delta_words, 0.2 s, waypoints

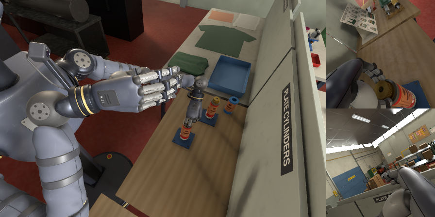R -16 220 279, 63 18 76, 76 -38 -53, 96, tips 15 -12 123, 21 106 124, 4 106 125, -13 107 122, -28 104 102. L 155 708 469, 0 100 0, 26 0 97, 39, tips 17 -19 124, 24 -72 125, 6 -75 125, -10 -42 57, -22 -41 52. Base. Camera 918, 2 79 62, 100 -2 0

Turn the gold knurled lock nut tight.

R left 1 L left 1 ccw 21 open 2t499501500i500497500m500499500r500501502l500500502 B500500500
